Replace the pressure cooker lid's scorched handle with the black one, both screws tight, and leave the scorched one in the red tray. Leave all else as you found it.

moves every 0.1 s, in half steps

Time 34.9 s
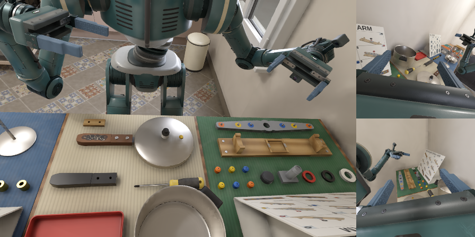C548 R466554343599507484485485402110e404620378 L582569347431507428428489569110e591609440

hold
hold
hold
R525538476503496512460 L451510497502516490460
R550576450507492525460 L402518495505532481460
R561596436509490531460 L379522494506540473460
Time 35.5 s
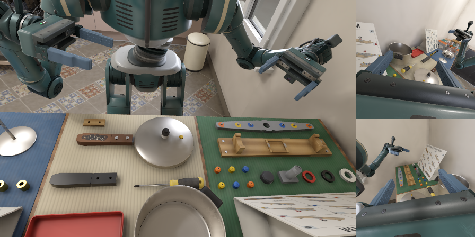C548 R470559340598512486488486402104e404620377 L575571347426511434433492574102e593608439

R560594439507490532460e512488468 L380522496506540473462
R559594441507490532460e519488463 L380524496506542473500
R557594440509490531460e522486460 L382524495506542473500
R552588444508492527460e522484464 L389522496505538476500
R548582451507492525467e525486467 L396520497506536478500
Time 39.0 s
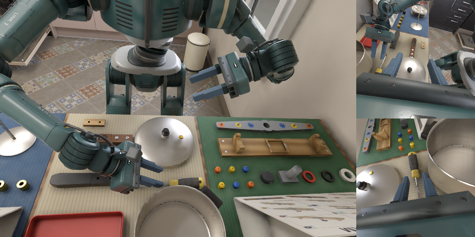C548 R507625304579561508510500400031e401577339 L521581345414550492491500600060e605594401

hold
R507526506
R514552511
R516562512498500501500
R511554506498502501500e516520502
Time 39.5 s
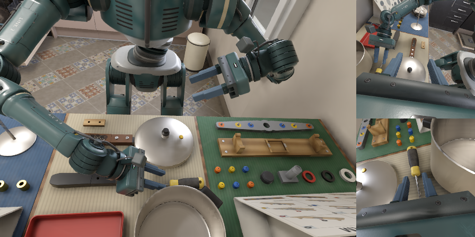C548 R510635306578562507510499400031e404582340 L521581345414550492491500600060e605594401

R509546505
R507538501
R505522502
R502508499
hold
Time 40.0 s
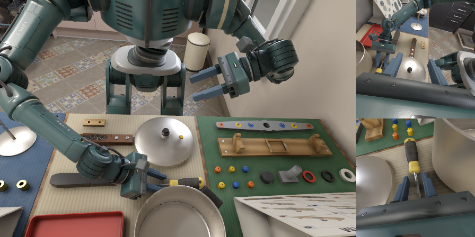C548 R511641306578562507509500400031e406585340 L521581345414550492491500600060e605594401

hold
R500500500500500500469
hold
hold
hold
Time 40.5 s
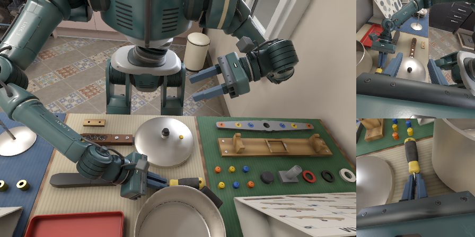C548 R511641306578562507509500400006e406585340 L521581345414550492491500600060e605594401

hold
hold
R500496500
R500472500499500494500
R501444502501500488500
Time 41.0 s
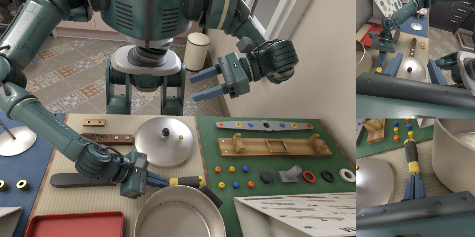C548 R511638306580560507509499400001e406585341 L521581345414550492491500600060e605594401

R498430505502500484500
R492432512502500484500
R482440528501500482500
R471444543501500482500
R459450557503498481500
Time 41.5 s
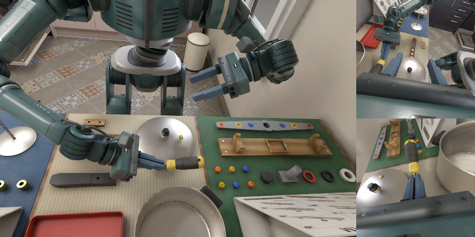C548 R507623312587548507509499400002e395583344 L521581345414550492491500600060e605594401

R452452565502498480500 L498500501
R448456571502500480500 L494504501
R447456573502500480500 L487508499
R449456573502498480500 L482510499
R448456571504498479500 L482508499
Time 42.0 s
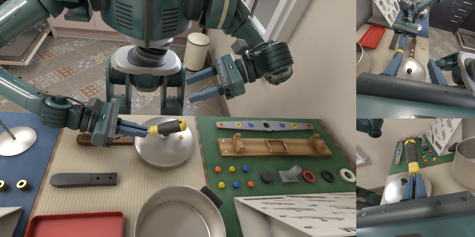C548 R493610332595530509509499400005e376584359 L518583345414550492491500600060e604595400

R448454571504498479500 L485510500500498500500
R451458567503500481500 L485510500
R469474544501500488500
hold
R500498500499498498500
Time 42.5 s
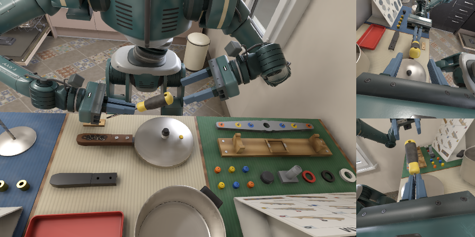C548 R485603343598520509509500400005e365583373 L516584345414550491490500600060e603596399

L500500500
hold
hold
hold
L465520496499500503500
L431542493500500504500
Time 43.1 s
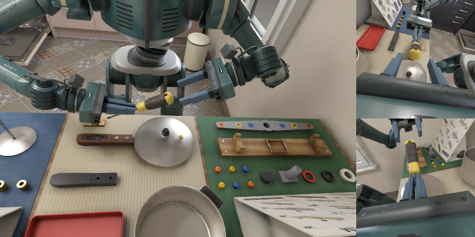C548 R485603343598519509510500400005e365583373 L513586344414549491490500600060e602598398

L414552492500500504500
L415548491
L431538493
L450528496
L475516498
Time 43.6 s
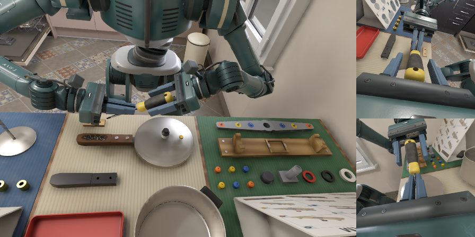C548 R485603343598519509510500400005e365583373 L493597343413548492490500600060e591607392

hold
hold
hold
L500500500501500502460
L500500500501500502460
L500500500500500500460
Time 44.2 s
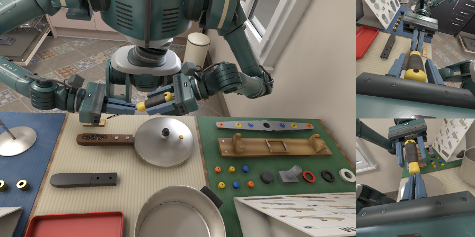C548 R485603343598519509510500400005e365583373 L493598343412547491490500599043e590608392

L500498500500500500460
L500500500500500500462
hold
hold
hold
R500500500500500500540
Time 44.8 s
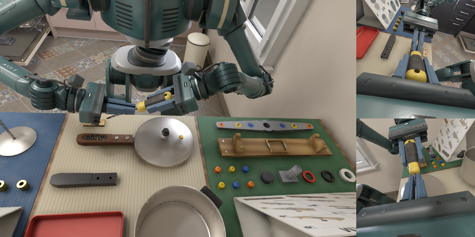C548 R485603343598519510510500401005e365583373 L493598342412547491490500599032e590608392

R499500498500500500540
R500500500500500500540 L498498501
R500500500502502499539
L500498500
R500500500500500500500
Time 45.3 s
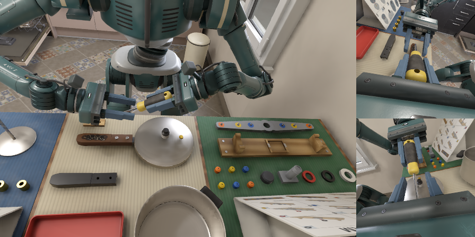C548 R485603343598519509509500400049e365583373 L493597343412547491490500599032e590608392

R500500500
hold
hold
hold
R482496499 L494494501501500487500
R450490496 L487484499504502463500
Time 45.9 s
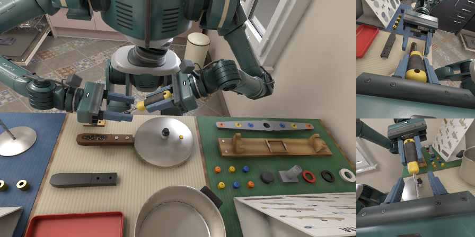C548 R482602342598519509510500400056e364583374 L492597343416553492490500600032e590607390

R427494493499500503500 L481476495503506446500
R424510492500500509500e468454536 L481478491499514444500
R439532494499500518500 L479484487497526449500
R452552495498500525500 L478488484495536454500
R457570497498500531500 L475492483494542457500e434426415
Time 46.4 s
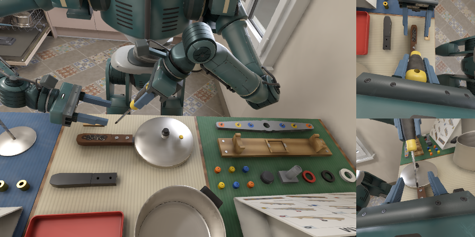C548 R467608341595530509509500400056e358573382 L487592340445583503508502600032e576590360

R459578496497500534500 L477496486491546460500e443416429
R461580495496500537500 L477498493489548465500e455406443
R462580497496500537500 L480500500486550469500e463402455
R468562497497500528500 L480504504483550470500e461406465
R482532499497500514500 L480506509481552471500e453420473
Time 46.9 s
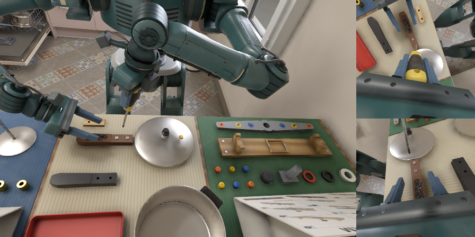C548 R457628340581558508509500400056e357572381 L481593339481598509555504584032e563566345

L479506511482552473500e447430479
L479506511482552473500e443434484
L484504509485542480500e454452490
L491502504493522490500
L498500501
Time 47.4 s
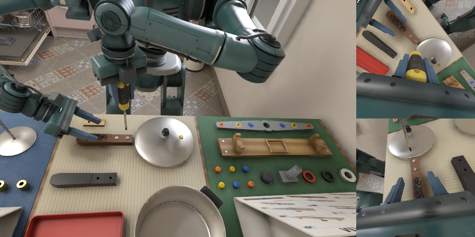C548 R457628340581558508509500400056e357572381 L477594341499600500580501561032e551552342

hold
hold
R510520502 L497506499498536501500
R518538505 L499512498498574501500
R518544505501500502500 L499518498498592501500
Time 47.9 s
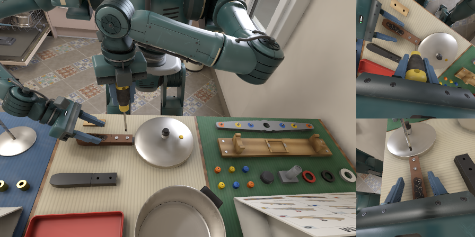C548 R459633341581558508510500400056e358574380 L477596341499600500595501531032e551553342

R512540503 L498518496500592500500
R510536502 L497516497500594500500
R506534499 L498514496500588500500
R503522501 L499510498500556500500
L500504500500522500500
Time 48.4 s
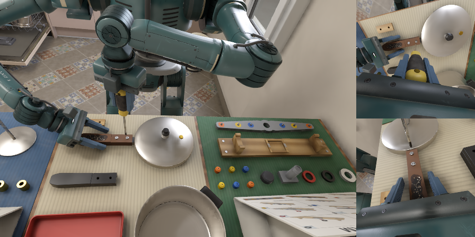C548 R461641341580559508510500400056e361579378 L476599340499600501594501466032e552556342

R500500500
hold
R499498498500500500460 L500500500500504500500
R500500500500500500460 L500500500499528498500
R500500500500500500460 L501502502499554498500
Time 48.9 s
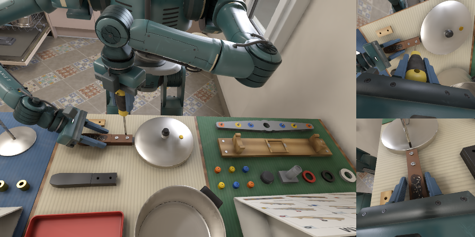C548 R461641341580559508510500400039e361579378 L476599341499600500589501454032e551556342

R500500500500500500460 L501502502499566498500
R500500500500500500466 L501502502500568500500
L501500502500570500500
L502502504500570500500
L502502504500570500500
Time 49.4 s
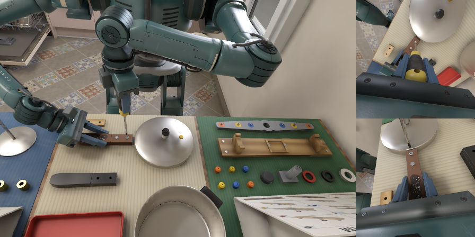C548 R461641341580559508509500400033e361579378 L477600341500600500545500411032e551555342

L502502504500564500500
L501500502500542500500
L500500500
hold
L500500500
L500502500500500500500
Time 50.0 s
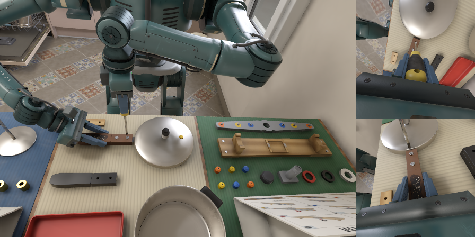C548 R461641341580559508509500400033e361579378 L477600342500600500522500402032e552555342

L501514502500502500500
L501526502500504500500
L501528502
L500520500500494500500
L500512500500452500500
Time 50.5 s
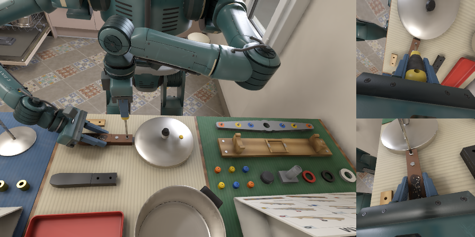C548 R461641341580559508509500400033e361579378 L477605342500600500521500402032e552558342

L500510500500406500500
L500510500500380500500
L499510498500374500500
L499510498501374502500e501520502
L502512499501374502500
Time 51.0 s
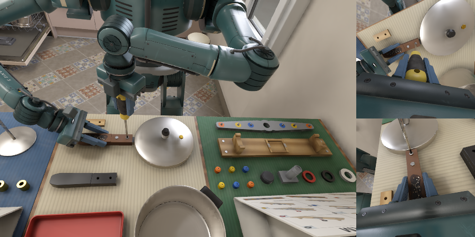C548 R461641341580559508509500400033e361579378 L477605342500600500593500462032e551559342

L500512500501374502500
L500510500500374500500
L500510500500374500500
L500510500501374502500
L502510499501374502500
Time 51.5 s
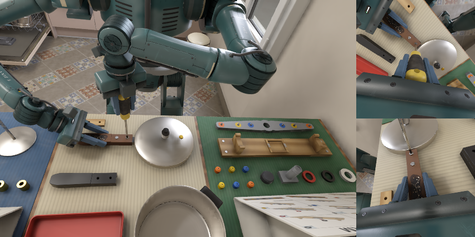C548 R461641341580559508509500400033e361579378 L477605342499600500575501566032e551561342

L500512500501374502500e504500500
L500512500500374500500e506492499
L500512500500374500500e502492499
L500512500501374502500e503504501
L500512500501374502500e503510501
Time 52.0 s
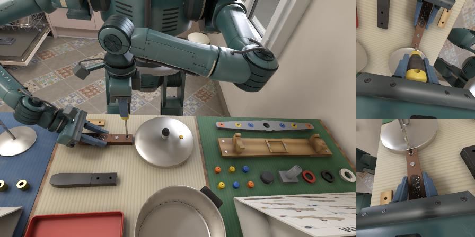C548 R461641341580559508509500400033e361579378 L477604342500600500474500597032e552559342

L500512500501374502500e501516502
L500512500500376500500
L500510500500374500500
L500510500500374500500
L500512500501374502500e500496500
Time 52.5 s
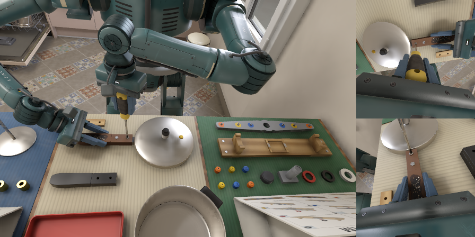C548 R461641341580559508509500400033e361579378 L477604342500600499402500520032e551561342

L500512500501374502500e506486499
L500512500501374502500
L500512500500374500500
L500512500500374500500
L499510498500390500500
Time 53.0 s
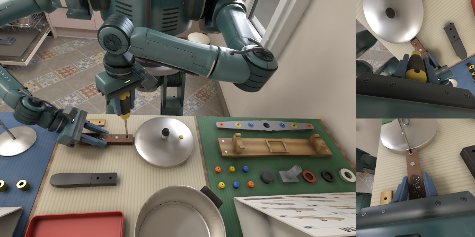C548 R461641341580559508509500400033e361579378 L477604342500600499430500429032e551559342

L499500498500474500500
L500492500500564500500
L502490499500614500500
L500492500500624500500
L500498500500624500500
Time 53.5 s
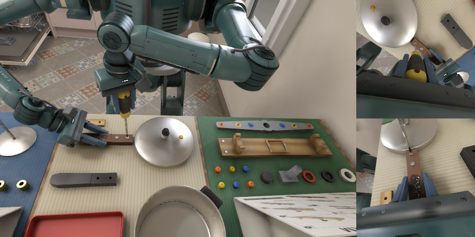C548 R461641341580559508509500400033e361579378 L477603342500600500410500456032e551558342

L500500500500624500500
L502500499500626500500
L500498500500626500500
L500498500500626500500
L500500500500626500500
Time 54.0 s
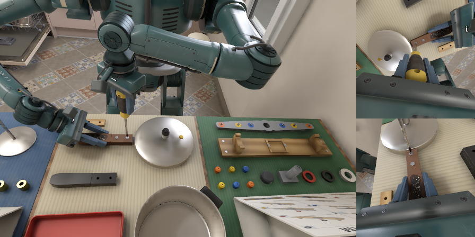C548 R461641341580559508509500400033e361579378 L477603342499600500415500552032e552557342

L500500500500624500500
L500500500500626500500
L500500500500626500500
L500500500500626500500
L500500500500626500500
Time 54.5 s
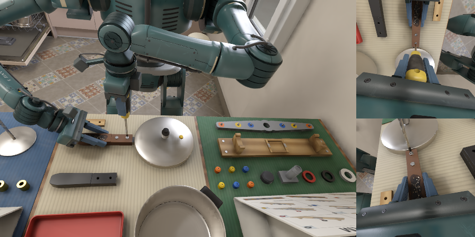C548 R461641341580559508509500400033e361579378 L477603342499600500521500598032e552556342

L500500500500626500500
L500500500500626500500
L500500500500626500500
L500500500500626500500
L500502500500624500500
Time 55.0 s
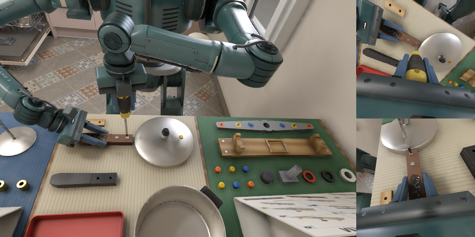C548 R461641341580559508510500400033e361579378 L477603342499600501597501523032e552556342

L500510500498624501500
L500518500498610501500
L500514500499528498500
L500512500502436499500
L500508500502384499500
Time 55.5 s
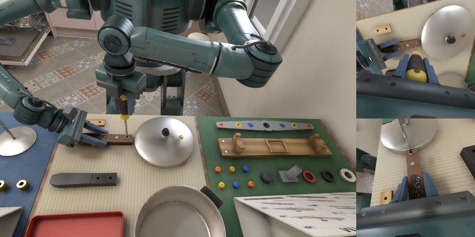C548 R461641341580559508510500400033e361579378 L477605342500600500598500478032e552556342

L502508499500372500500
L501510502500372500500
L501510502500372500500e503516501
L500510500501372502500
L500508500501372502500
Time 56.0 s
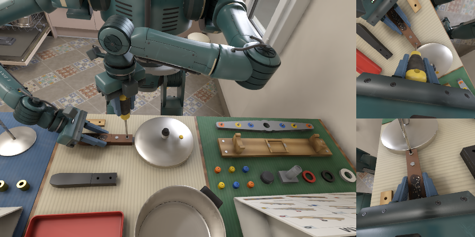C548 R461641341580559508510500400033e361579378 L477605342500600500571501571032e552558342

L500508500501372502500
L500508500501372502500
L500508500501372502500
L500510500500372500500
L498510501500372500500
